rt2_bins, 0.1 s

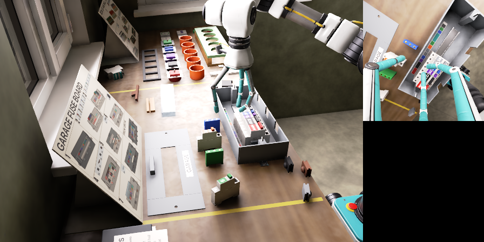R 573 -96 113, -1 0 -100, -100 -4 1, 51, tips 0 -65 200, 13 8 200, -13 8 199. Base. Camera 821 768 666, -7 -83 -56, -99 12 -6

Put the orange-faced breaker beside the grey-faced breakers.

0 141 137 128 128 128 129 181 128 128 128 128 128 128 128 128 128 128 128 128
